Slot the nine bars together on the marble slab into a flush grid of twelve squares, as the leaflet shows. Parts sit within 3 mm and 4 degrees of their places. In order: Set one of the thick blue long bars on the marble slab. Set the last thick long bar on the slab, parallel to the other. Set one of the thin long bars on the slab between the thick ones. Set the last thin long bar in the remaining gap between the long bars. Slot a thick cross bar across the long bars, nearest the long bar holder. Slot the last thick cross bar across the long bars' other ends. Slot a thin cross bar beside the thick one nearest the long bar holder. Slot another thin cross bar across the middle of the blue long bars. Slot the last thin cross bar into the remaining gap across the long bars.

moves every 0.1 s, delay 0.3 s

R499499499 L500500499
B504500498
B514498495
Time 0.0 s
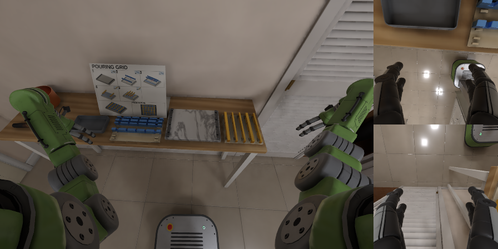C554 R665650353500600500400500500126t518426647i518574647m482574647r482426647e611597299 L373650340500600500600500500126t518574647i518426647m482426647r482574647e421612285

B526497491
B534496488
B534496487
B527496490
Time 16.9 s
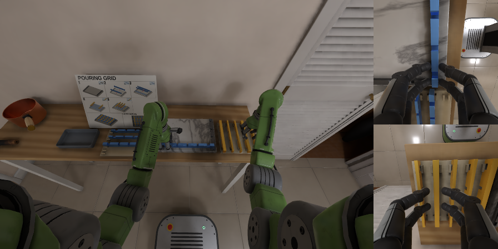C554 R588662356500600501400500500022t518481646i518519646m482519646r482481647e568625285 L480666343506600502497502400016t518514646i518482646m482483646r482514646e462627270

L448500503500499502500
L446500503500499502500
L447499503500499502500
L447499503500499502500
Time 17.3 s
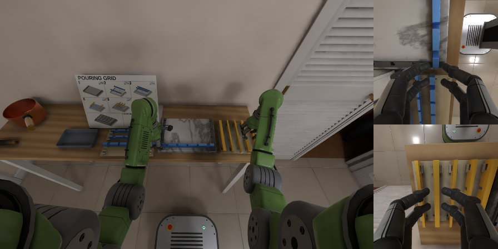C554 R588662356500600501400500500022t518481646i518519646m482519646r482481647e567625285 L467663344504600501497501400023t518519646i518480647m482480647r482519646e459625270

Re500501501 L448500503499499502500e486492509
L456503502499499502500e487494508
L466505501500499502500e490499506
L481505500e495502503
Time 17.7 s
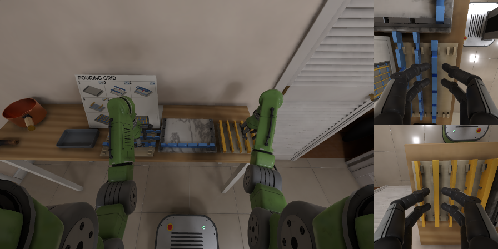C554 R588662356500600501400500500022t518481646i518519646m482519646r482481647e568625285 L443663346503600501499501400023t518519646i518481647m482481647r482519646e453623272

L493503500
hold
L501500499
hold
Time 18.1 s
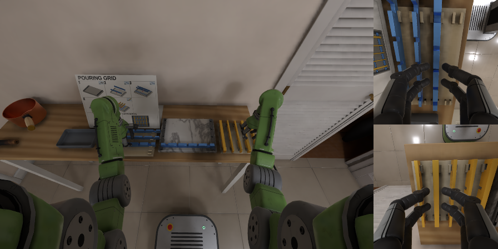C554 R588662356500600501400500500022t518481646i518519646m482519646r482481647e568625285 L429665346501600500500500400023t518519646i518481647m482481647r482519646e449622274

hold
L500502499
L500505498
L500509498500500501500
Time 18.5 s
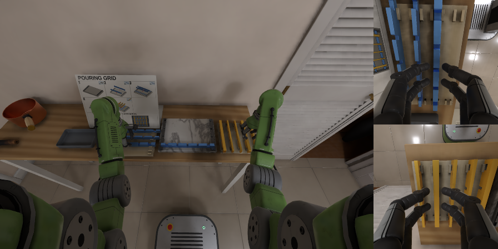C554 R588662356500600501400500500022t518481646i518519646m482519646r482481647e568625285 L428665347501600500500500400023t518519646i518481647m482481647r482519646e448622275

L501513498t500498500i500503500m500504499r500498500
L501511499t500496500i500505500m500506499r500496500
L500506499
L499502499t500496500i500505500m500505500r500496500
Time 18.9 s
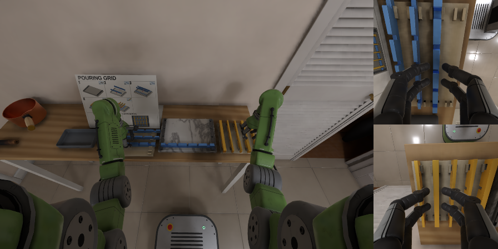C554 R588662356500600501400500500022t518481646i518519646m482519646r482481647e568625285 L428667346501600500500500400023t518519646i518481647m482481647r482519646e449623274

Lt500496500i500505500m500504500r500496500
L500500499t500496500i500505500m500501500r500496500
Lt500496499i500507498m500506498r500494498
Lt500486493i500522489m500522489r500479490
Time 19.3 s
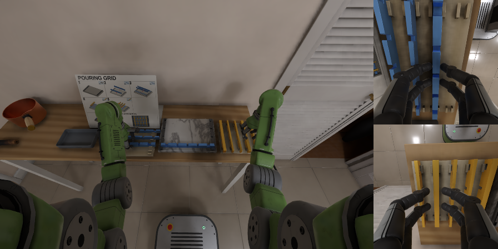C554 R588662356500600501400500500022t518481646i518519646m482519646r482481647e568625285 L428671346500600500500500400014t518515646i518485647m482486646r482515646e449625274

Lt500476487i500535478m500535479r500466480
Lt500473484i500538474m500538475r500463476
Li500537475
L500497499
L500493499t500475485
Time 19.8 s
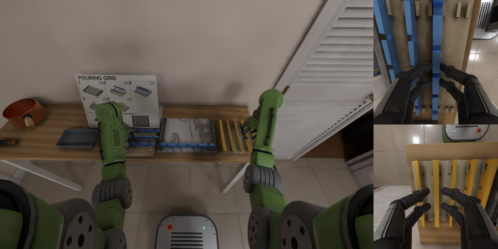C554 R588662356500600501400500500022t518481646i518519646m482519646r482481647e568625285 L428672346500600500500500400008t518512646i518489646m482489646r482512646e449625274

L501485499
L504475500
L514473503
L529479509
L542488513500500501500
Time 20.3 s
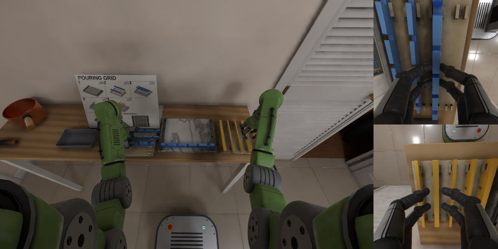C554 R588662356500600501400500500022t518481646i518519646m482519646r482481647e568625285 L428670346500600500500500400007t518512645i518489646m482489646r482512645e449624274

L549494515
L551498516500500501500
L551498517
L551498516501500500500e518497518
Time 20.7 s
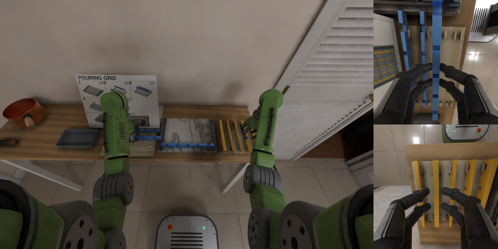C554 R588662356501600501400501500022t518481646i518519646m482519646r482481647e568625285 L440660350499600500500500400007t518512645i518489646m482489646r482512645e452620277

L551498515e519495517
L551498515501501500500e521494519
L552499516e523493520
L551499518501500500500
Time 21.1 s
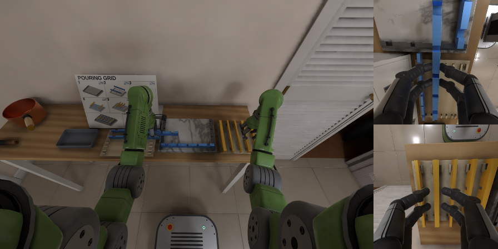C554 R588662356501600501400501500022t518481646i518519646m482519646r482481647e568625285 L462660358497600500500500400007t518512645i518489646m482489646r482512645e459619284

L548498521501500500500
L544497527
L539498534
L533499534
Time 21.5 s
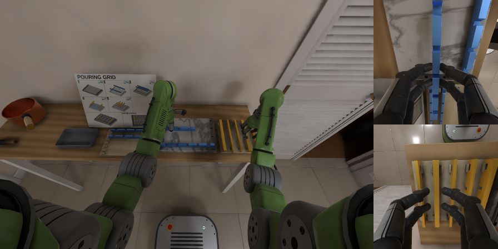C554 R588661356501600501400501500022t518481646i518519646m482519646r482481647e568624285 L484659365496600500500500400007t518512645i518489646m482489646r482512645e469615292

L526502529
L517503520
L507503509
L500502502
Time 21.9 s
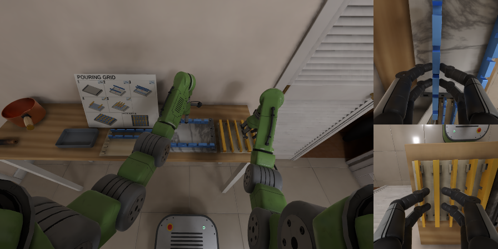C554 R588661355500600501400500500022t518481646i518519646m482519646r482481647e567624285 L501660379495600499500499400007t518512645i518489646m482489646r482512645e479606306

hold
hold
hold
hold
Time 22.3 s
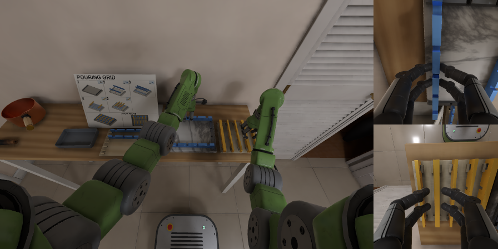C554 R588661355500600501400500500022t518481646i518519646m482519646r482481647e567624284 L506662384496600500500500400007t518512645i518489646m482489646r482512645e482601311

hold
hold
L498498498
hold
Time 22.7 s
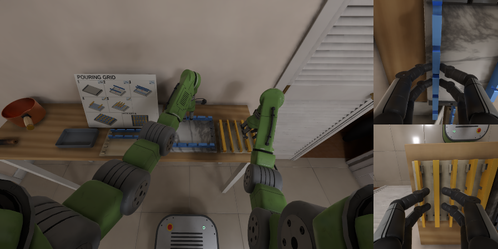C554 R588661355500600501400500500022t518481646i518519646m482519646r482481647e567624285 L506662385496600500500500400007t518512645i518489646m482489646r482512645e482601311

L498498498
hold
hold
L498499498
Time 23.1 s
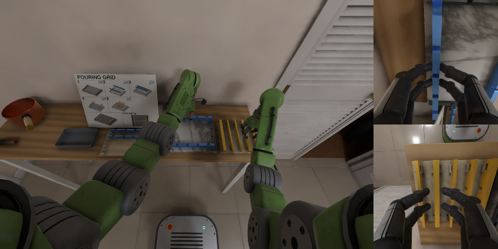C554 R588661355500600501400500500022t518481646i518519646m482519646r482481647e567624285 L506662385496600501500500400007t518512645i518489646m482489646r482512645e482602311

L498500497
L498503497
L498505497
L498505498
L499504499
L500502499500500501500
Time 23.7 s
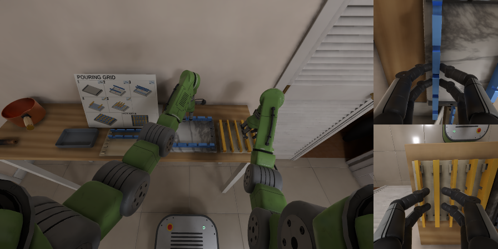C554 R588661355500600501400500500022t518481646i518519646m482519646r482481647e567624285 L506662384496600501500500400007t518512645i518489646m482489646r482512645e482602311

L501501499500501501500
L501499499500501501500
L500499499
L499499499500500499500
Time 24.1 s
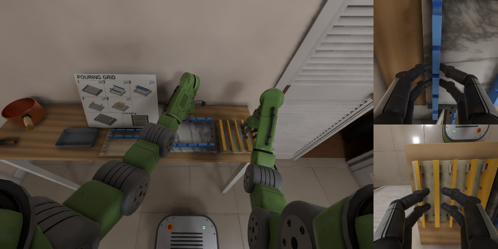C554 R588661355500600501400500500022t518481646i518519646m482519646r482481647e567624285 L506665384496600500499500400007t518512645i518489646m482489646r482512645e482603311

L498501498
L498503498500500498500
L498503498500500497500
L498502498
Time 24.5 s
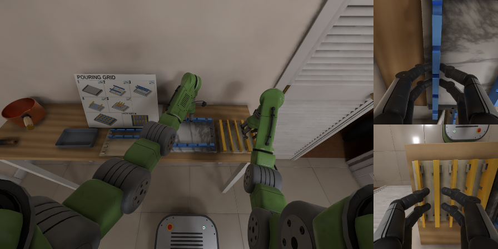C554 R588661355500600501400500500022t518481646i518519646m482519646r482481647e567624285 L506666385495600500499500400007t518512645i518489646m482489646r482512645e482602312

L499501498500500499500
hold
hold
Lt500487494i500521490m500520490r500480491
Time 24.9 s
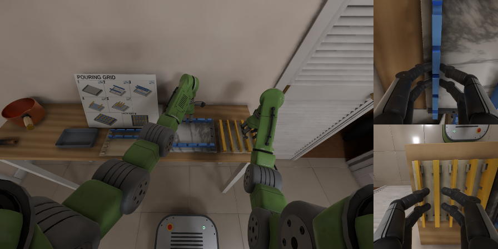C554 R588661355500600501400500500022t518481646i518519646m482519646r482481647e567624285 L506667385498600500499500400007t518512645i518489646m482489646r482512645e481603311

L499499498t500501500i500501500m500501500r500499500
Li500499500m500499500r500501500
L499499498t500501500i500499500m500499500r500501500
L499497498t500501500i500499500m500499500r500501500
L499494499t500502500i500498500m500498500r500502500
L498488498t500502499i500498499m500498499r500502499
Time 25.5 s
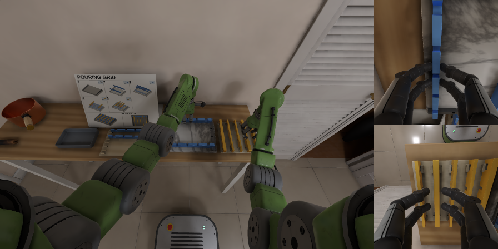C554 R588661356500600501400500500022t518481646i518519646m482519646r482481647e567624285 L506667385499600500499500400011t518514646i518487646m482487646r482514646e481603312

L496484496
L489487488t500501500i500497500m500497500r500502500
L481493480t500502501m500497501r500502501
L471498474i500497501r500502501
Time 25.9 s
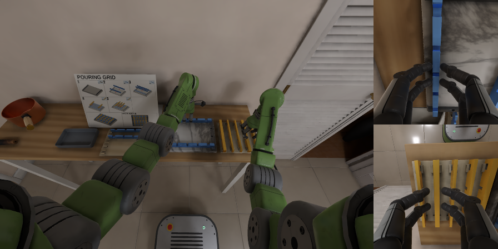C554 R588661355500600501400500500022t518481646i518519646m482519646r482481647e567624285 L506665385499600500499500400015t518516646i518485646m482485646r482516646e481603311

L461499474t500502501m500498501
L453500481
L450500489
L448500494499499500500
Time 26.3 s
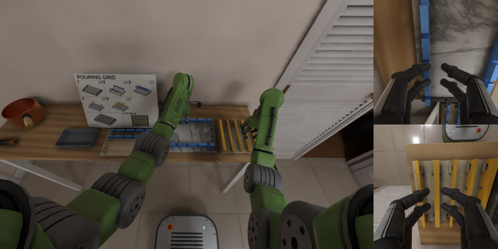C554 R588661355500600500400500500022t518481646i518519646m482519646r482481647e567624285 L499661378499600501499501400019t518518646i518482646m482482646r482518646e476610304

L448500495
L448500495e478499496
L448500494e479498496
L448499494e479499497
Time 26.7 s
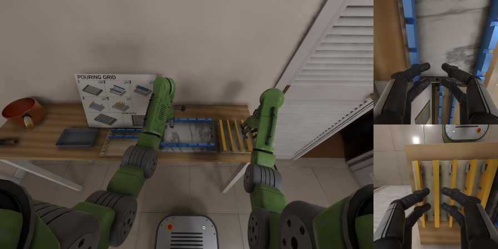C554 R588661356500600501400500500022t518481646i518519646m482519646r482481647e568624285 L479661372499600501499501400022t518519646i518481647m482481647r482518646e466616297

Re500501501 L449499494e480499498
L449500494500499500500e480498499
L451501495
L460502496
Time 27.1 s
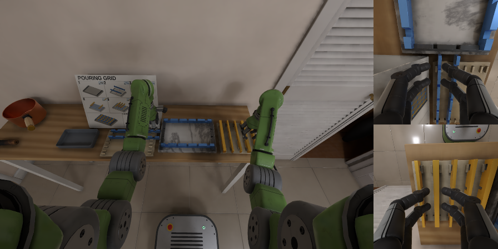C554 R588662356500600501400500500022t518481646i518519646m482519646r482481647e568625285 L456663370500600500499500400022t518519646i518481647m482481647r482518646e457618294

L471504496
L483504497
L494503498
hold
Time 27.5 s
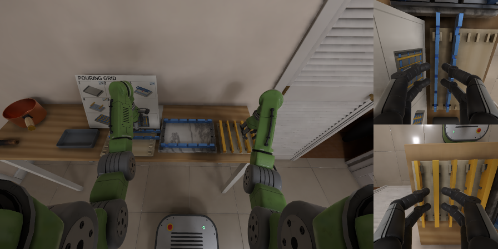C554 R588662356500600500400500500022t518481646i518519646m482519646r482481647e568625285 L438663368500600500500500400022t518519646i518481647m482481647r482518646e449617293

hold
hold
hold
hold
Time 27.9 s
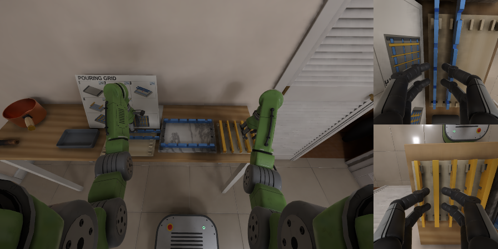C554 R588662356500600501400500500022t518481646i518519646m482519646r482481647e568625285 L432665367500600500500500400022t518519646i518481647m482481647r482518646e447618293

hold
L501500500
hold
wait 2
L500501498
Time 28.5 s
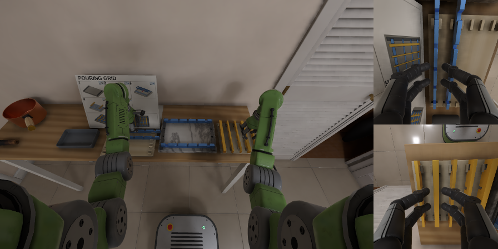C554 R588662356500600501400500500022t518481646i518519646m482519646r482481647e568625285 L432665368500600500500500400022t518519646i518481647m482481647r482518646e447618293

L501505498
L501511498
L500514499t500498500i500503500m500503500r500498500
L500511499t500496500i500505500m500505500r500496500
L500507499t500496500i500505500m500505500
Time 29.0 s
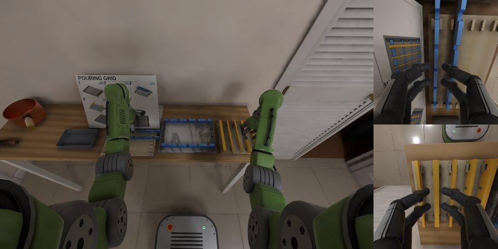C554 R588662356500600501400500500022t518481646i518519646m482519646r482481647e568625285 L432666368500600500500500400022t518519646i518481647m482481647r482518646e447619293

Lt500496500i500505500m500506500r500496500
Lt500496500i500505500m500506500r500496500
Lt500496500i500505500m500506500r500496500
L500500499t500496500i500505500m500506500r500496500
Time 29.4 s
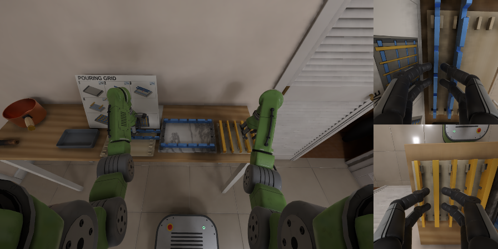C554 R588662356500600501400500500022t518481646i518519646m482519646r482481647e568625285 L433671368500600500500500400014t518515646i518485647m482485647r482515646e448621293

Lt500496500i500506499m500500499r500496500
Lt500495498i500508496m500509496r500493497
L500499498t500485492i500523487m500524486r500478488
L500496498t500476485i500535476m500537476r500466478
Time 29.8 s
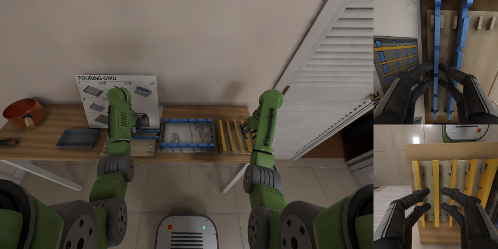C554 R588662356500600501400500500022t518481646i518519646m482519646r482481647e568625285 L433672368500600500500500400006t518511647i518490647m482490648r482512647e448621293

L500491499t500474484i500538474m500539473r500463475
L502481499
L507473499r500464476
L520475500
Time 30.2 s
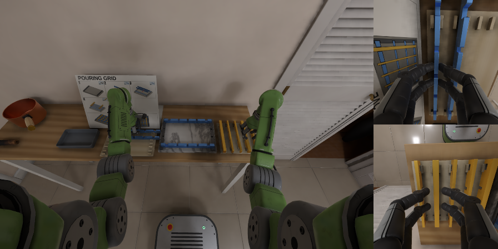C554 R588662356500600500400500500022t518481646i518519646m482519646r482481647e568625285 L433671368500600500500500400002t518509646i518492646m482492646r482510646e448621292

L534483500
L545491500
L551496501
L553499501500500501500
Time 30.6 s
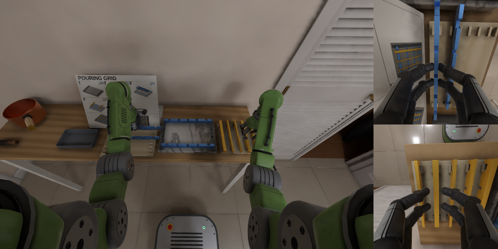C554 R588662356500600501400500500022t518481646i518519646m482519646r482481647e568625285 L437662368500600501500501400001t519509645i518492646m482492646r482509645e449618293

L553499501
L552499500
L552499500500500500500
Re500501502 L552498500e523493507
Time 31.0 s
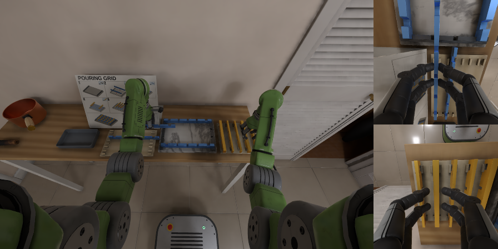C554 R588662356500600500400500500022t518481646i518519646m482519646r482481647e568625285 L457660369498600500500500400001t519509645i518492646m482492646r482509645e458618294

L552498501500500501500
L552499501
L550499501
L542501500501501500500
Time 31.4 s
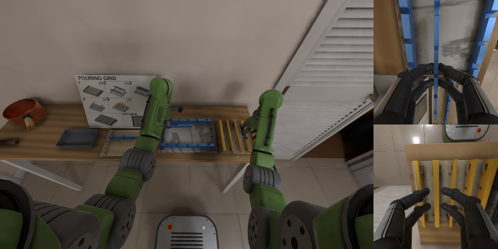C554 R588662356500600501400500500022t518481646i518519646m482519646r482481647e568626285 L480660370497600500500500400001t519509645i518492646m482492646r482509645e467616296

L531504499
L517505499
L505503499
L499501499
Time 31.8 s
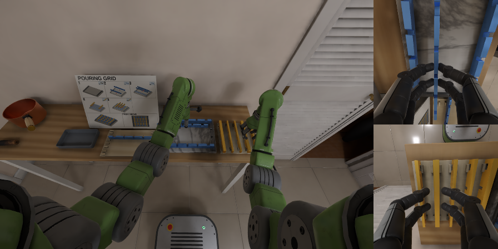C554 R588663356500600501400500500022t518481646i518519646m482519646r482481647e567626285 L501661371495600499500499400001t519509645i518492646m482492646r482509645e478613299

L498500499
hold
hold
hold
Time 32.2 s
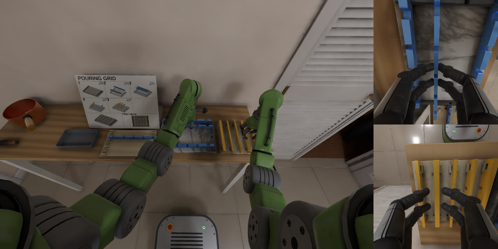C554 R588663356500600501400500500022t518481646i518519646m482519646r482481647e567626285 L506663371496600500499500400001t519509645i518492646m482492646r482509645e480614300

hold
L498498499
hold
L498499498
L498499498
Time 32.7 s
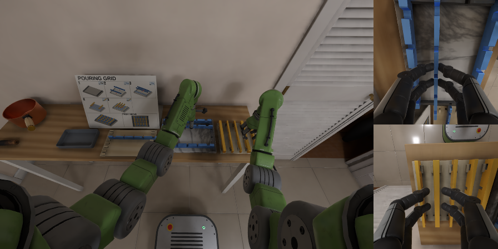C554 R588663356500600501400500500022t518481646i518519646m482519646r482481647e567626285 L506663371496600500499500400001t519509645i518492646m482492646r482509645e480614300

hold
hold
L499500499
L499501498
L499504498
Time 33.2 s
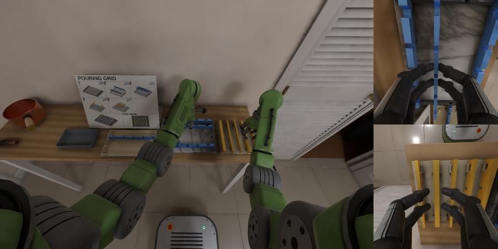C554 R588663356500600501400500500022t518481646i518519646m482519646r482481647e567626285 L506663371496600500499500400001t519509645i518492646m482492646r482509645e480614300

L499506498
L499506499
L499505499m500537474
L500503499
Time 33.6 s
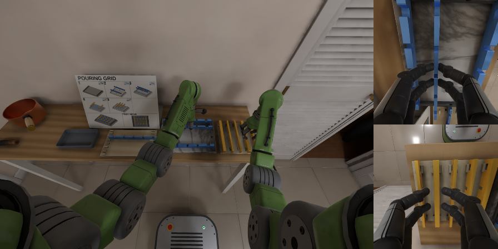C554 R588663356500600501400500500022t518481646i518519646m482519646r482481647e567626285 L506665371496600500499500400001t519509645i518492646m482492646r482509645e480614300

L501501499
L501499500499501500500
L500499500
L499499500500500499500
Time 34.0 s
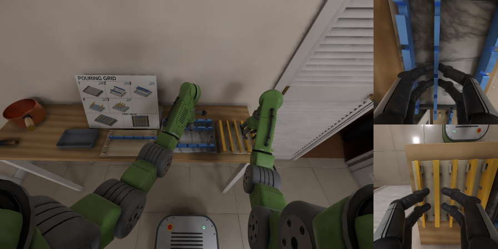C554 R588663356500600501400500500022t518481646i518519646m482519646r482481647e567626285 L506667371496600500499500400001t519509645i518492646m482492646r482509645e480615299

L499501498
L499503498501500498500
L499504499500500497500
L499503499
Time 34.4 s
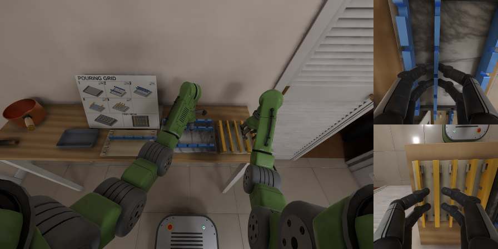C554 R588663356500600501400500500022t518481646i518519646m482519646r482481647e567626285 L507667371496600499499499400001t519509645i518492646m482492646r482509645e480615300

L499501499500500499500
hold
hold
Lt500486493i500521489m500521490r500480490
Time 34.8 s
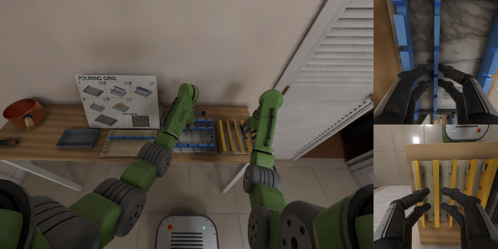C554 R588662356500600501400500500022t518481646i518519646m482519646r482481647e568626285 L507669371499600499499499400001t519509645i518492646m482492646r482509645e479616300

L499499499t500501500i500501500m500501500r500499500
Li500499500m500499500r500501500
L499499499t500501500i500499500m500499500r500501500
L499496498t500501499i500499499m500499499r500501499
L499492498t500502499i500498499m500498499r500502499
L497487498t500506500i500493500m500493500r500505500
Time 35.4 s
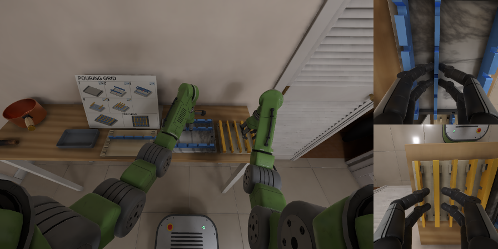C554 R588663356500600501400500500022t518481646i518519646m482519646r482481647e567626285 L506669371499600499499499400005t519511646i518490646m482490647r482512646e479616300

L493484498m500493500r500505501
L479489495t500503501
L465495493
L454499491
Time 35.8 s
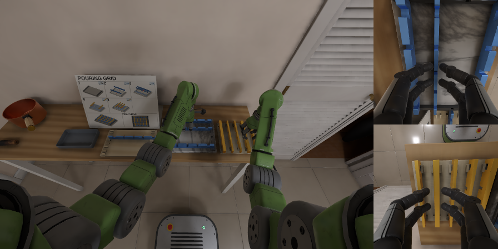C554 R588663356500600501400500500022t518481646i518519646m482519646r482481647e567626285 L506665371500600499498499400014t519515646i518486646m482486646r482515646e479615300

L448499490
L445500489500500500500
L445500489
L446500489
